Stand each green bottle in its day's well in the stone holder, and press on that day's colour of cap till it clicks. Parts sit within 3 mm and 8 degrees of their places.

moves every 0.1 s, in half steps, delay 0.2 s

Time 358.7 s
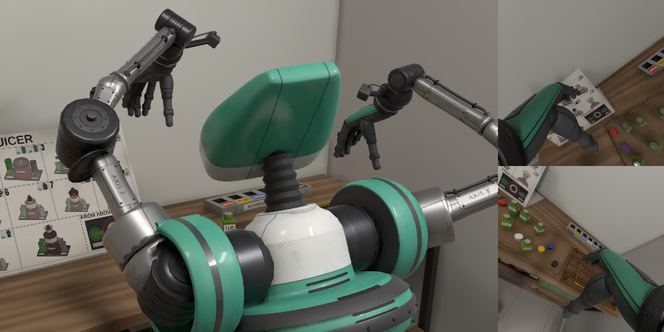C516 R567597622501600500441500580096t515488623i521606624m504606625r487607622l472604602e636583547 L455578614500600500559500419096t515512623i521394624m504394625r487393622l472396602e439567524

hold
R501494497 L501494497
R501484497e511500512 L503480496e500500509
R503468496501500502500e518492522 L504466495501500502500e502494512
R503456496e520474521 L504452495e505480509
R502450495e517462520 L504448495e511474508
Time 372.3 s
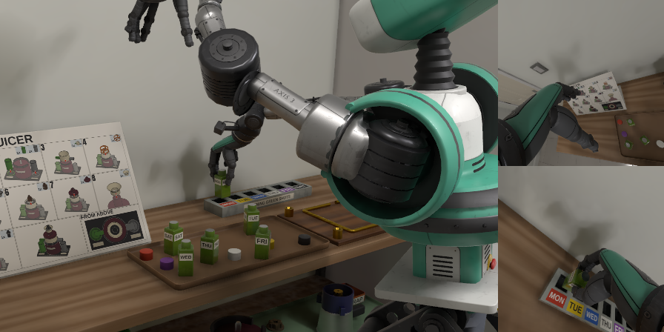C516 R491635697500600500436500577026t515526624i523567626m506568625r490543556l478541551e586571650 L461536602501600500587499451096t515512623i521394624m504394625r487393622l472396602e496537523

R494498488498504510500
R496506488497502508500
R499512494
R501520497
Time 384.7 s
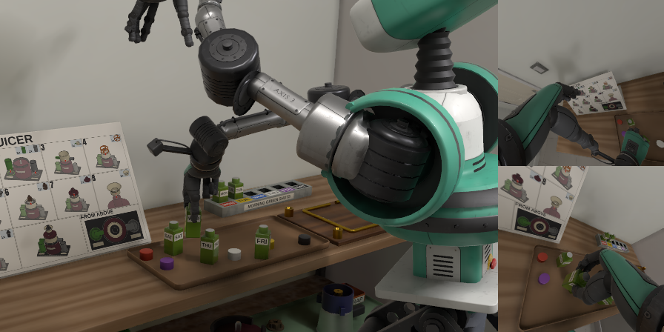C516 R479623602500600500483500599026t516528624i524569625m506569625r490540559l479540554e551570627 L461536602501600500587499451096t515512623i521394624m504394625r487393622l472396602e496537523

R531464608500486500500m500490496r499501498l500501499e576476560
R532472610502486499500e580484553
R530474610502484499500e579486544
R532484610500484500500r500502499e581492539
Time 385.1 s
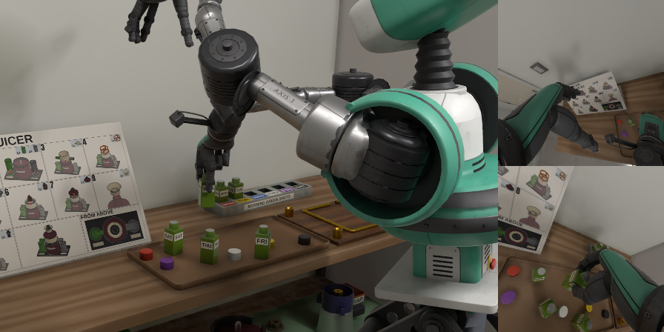C516 R485614623500600500474501596026t516528624i524569625m506569625r490541557l478541552e566565641 L461536602501600500587499451096t515512623i521394624m504394625r487393622l472396602e496537523

R533486611500484500500e580494533
R533490611500484500500e575496527
R531492612500486500500e569498520
R531500612501486502500e562502515
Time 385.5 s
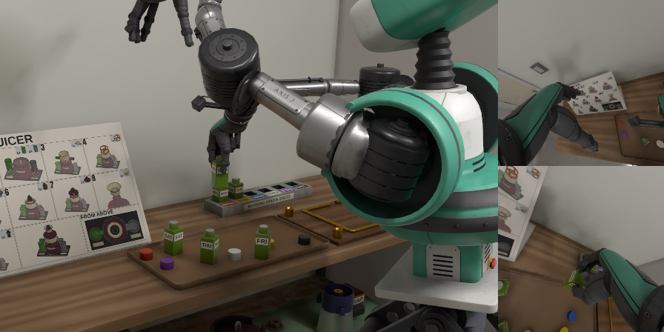C516 R492610646501600500463500593026t516528624i524569625m506569625r490543556l478542551e583562649 L461536602501600500587499451096t515512623i521394624m504394625r487393622l472396602e496537523

R532504614501484502500e557502511
R534508613500484500500
R533512611502486499500
R532522610503486501500
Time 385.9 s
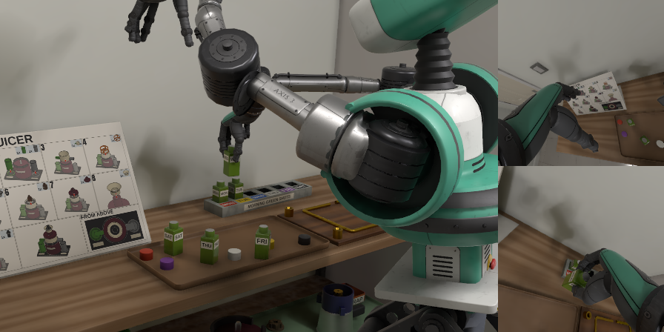C516 R498610670500600500453501588026t516528624i524569625m506569625r490543556l478542551e596562653 L461536602501600500587499451096t515512623i521394624m504394625r487393622l472396602e496537523

R531530608501486502500
R530540606501488502500
R529550600500488500500
R524568585502490499500e486516498
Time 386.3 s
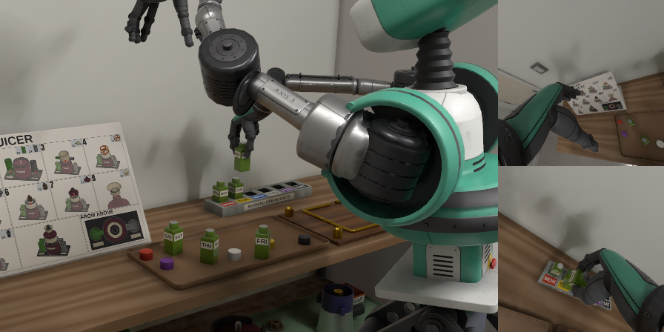C516 R505615693501600500444501583026t516528624i524569625m506569625r490543556l478542551e602564653 L461536602501600500587499451096t515512623i521394624m504394625r487393622l472396602e496537523

R518578565503490501500
R510568537
R504550516501496502500
R498526501
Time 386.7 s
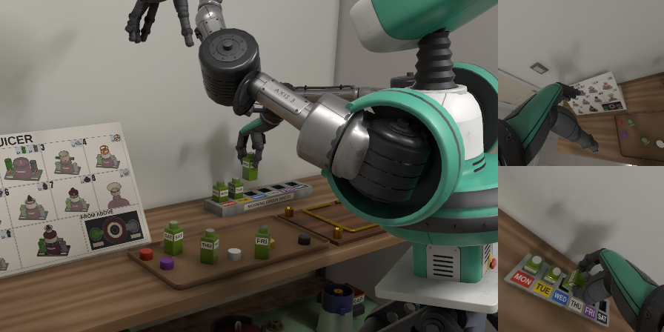C516 R510628711501600500437500578026t516528624i524569625m506569625r490543556l478542551e600568653 L461536602501600500587499451096t515512623i521394624m504394625r487393622l472396602e496537523

hold
hold
hold
hold
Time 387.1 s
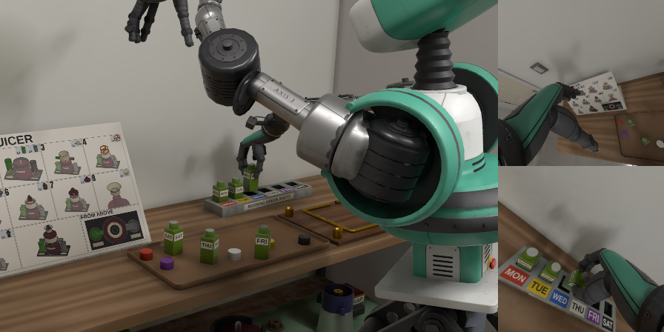C516 R511635713500600500436500577026t516528624i524569625m506569625r490543556l478542551e599571653 L461536602501600500587499451096t515512623i521394624m504394625r487393622l472396602e496537523

R501506497500498500500
R500514496500496500500
R500520496
R499522498
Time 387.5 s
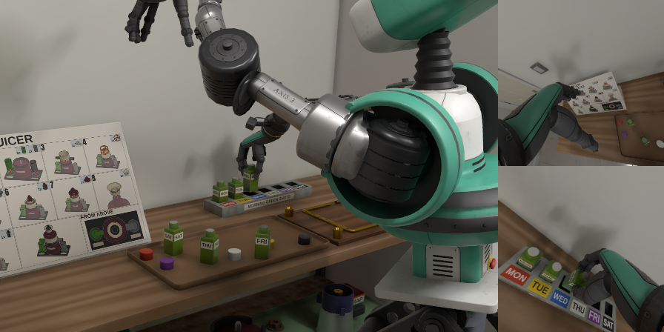C516 R511636713500600500435500576026t516528624i524569625m506569625r490543556l478542551e599571653 L461536602501600500587499451096t515512623i521394624m504394625r487393622l472396602e496537523

R500524500
R500522500t501515496i499492498m499492497
R502518499t500505499i500497500m500497499
R502512499t500499500i500501500m500501500
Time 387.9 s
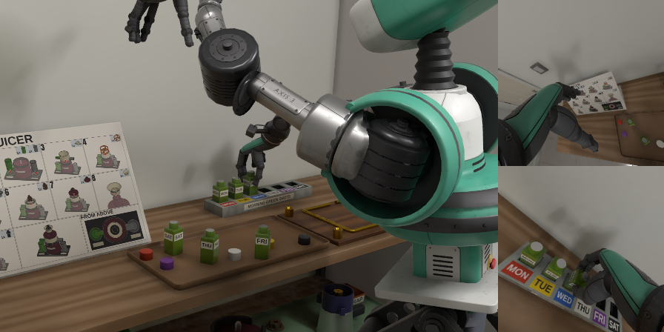C516 R510641713500600500435500576026t516528624i524569625m506569625r490543556l478542551e598573652 L461536602501600500587499451096t515512623i521394624m504394625r487393622l472396602e496537523

R500506500t500499500i500501500m500501500
R500502500t500499500i500502500m500502500
R502486499t500498500i500502500m500502500
R500466496499498498500t500493500i500506500m500506500r500499501l500499501
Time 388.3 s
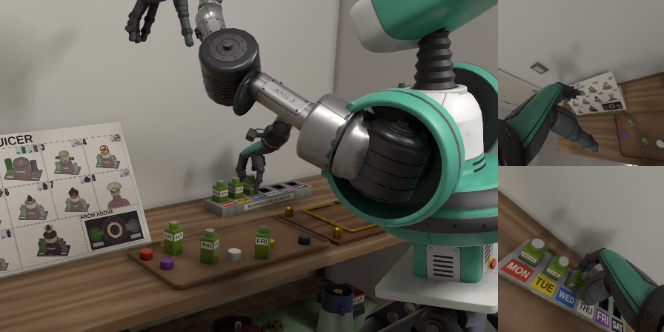C516 R510642713500600501435500576030t515526624i524570625m506570625r490543556l478542551e598574652 L461536602501600500587499451096t515512623i521394624m504394625r487393622l472396602e496537523

R494440471500494500500t500491500i500507500m500507500r500499502l500499504
R488428443500492500500t500493500i500505500m500504500r500498506l500499503
R483436414500488500500i500501500m500502500r500499504l501498504e532472506
R478454397497486499500r500499507l501499504e524478503
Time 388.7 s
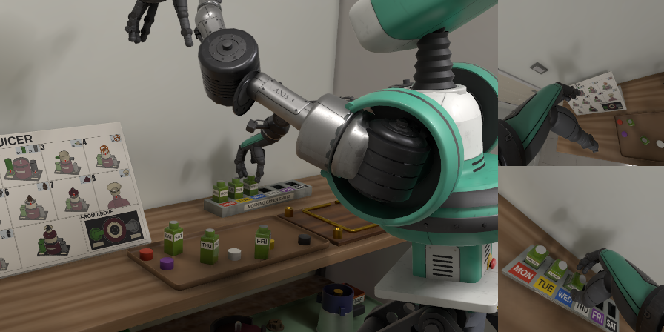C516 R510634709500600501433500574044t515518624i524577625m506577625r490542557l478541554e600572653 L461536602501600500587499451096t515512623i521394624m504394625r487393622l472396602e496537523

R476474384497484499500r500499505l501499504e519486501
R475486382497484499500r500499503l500500502
R475494382498484501500r500500502l500500502
R477498381498484501500r500500501
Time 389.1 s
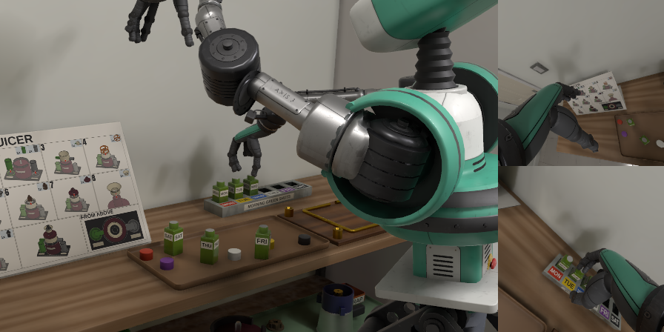C516 R505626688500600501426500567046t515516624i524577625m506578625r490540565l479539558e606567653 L461536602501600500587499451096t515512623i521394624m504394625r487393622l472396602e496537523

R477502381499482498500
R475506382499482498500e482500500
R475508382497482499500e475500500
R475510382498482501500e470504498
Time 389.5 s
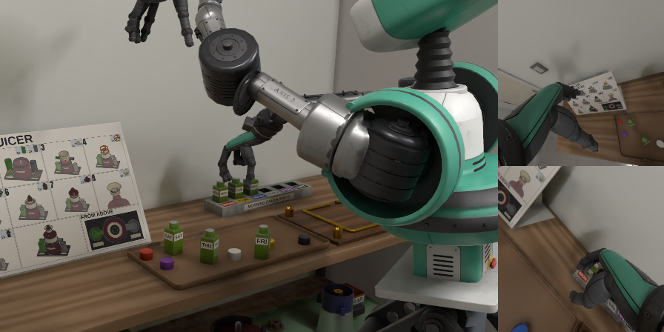C516 R500625664500600501418500558046t515516624i524577625m506578625r490540566l478539560e606568653 L461536602501600500587499451096t515512623i521394624m504394625r487393622l472396602e496537523

R476510384500482500500
R478514383500484500500
R475516382497484499500
R476516384497486499500e442512488
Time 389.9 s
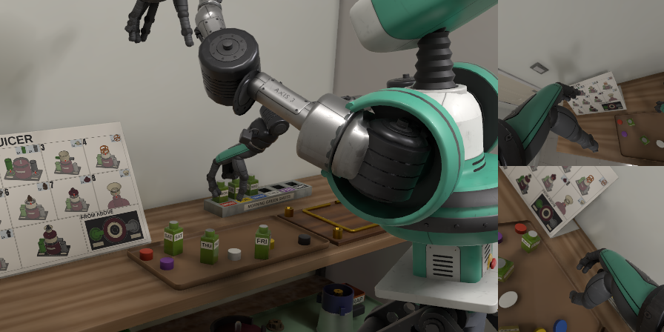C516 R495628640500600501412500547046t515516624i524577625m506578625r490540566l478539560e599568653 L461536602501600500587499451096t515512623i521394624m504394625r487393622l472396602e496537523

R476516389500486500500e438510485
R479516394500488500500e438512480
R483514416500492500500
R489508445500494500500
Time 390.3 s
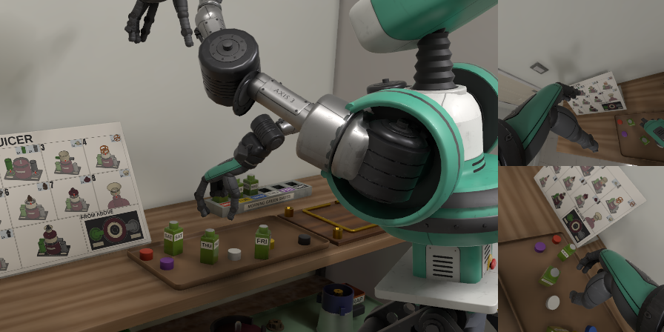C516 R489631616500600500407500538046t515516624i524577625m506578625r490540566l478539560e587571650 L461536602501600500587499451096t515512623i521394624m504394625r487393622l472396602e496537523

R496506475
R498500492
R500500500
hold
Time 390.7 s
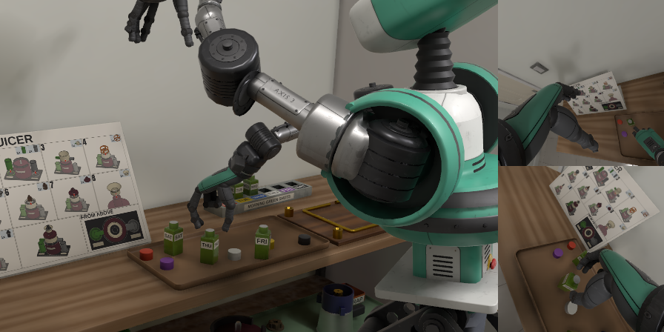C516 R487633606501600501406500535046t515516624i524577625m506578625r490540566l478539560e580573647 L461536602501600500587499451096t515512623i521394624m504394625r487393622l472396602e496537523

hold
R498508501t500502500
R497518504t500508500i499496500m500497500r500500499l501500499
R497534504500502500500t500502500i500499500m500499500r499500500l501500500
R498542501t500507499i499496499m500496499r500500498l500500499
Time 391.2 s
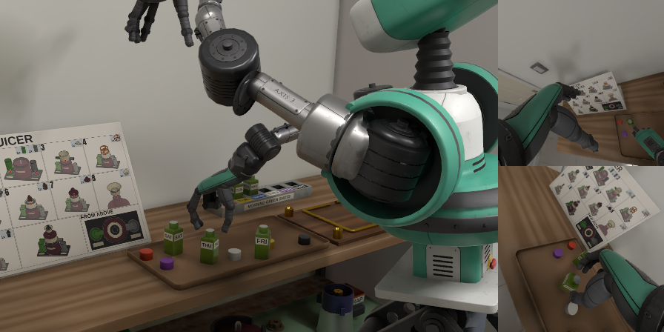C516 R487634607500600500406500535045t515517624i524577625m506578625r490540566l478539560e580574647 L461536602501600500587499451096t515512623i521394624m504394625r487393622l472396602e496537523

R499538498t500501500i500498500m500498500r500500501l500500501
R499526498t500506500i500493500m500493500r500500501
R502512499t500508501i500490501m500489501r500500501
Rt500506500i500493500m500492500
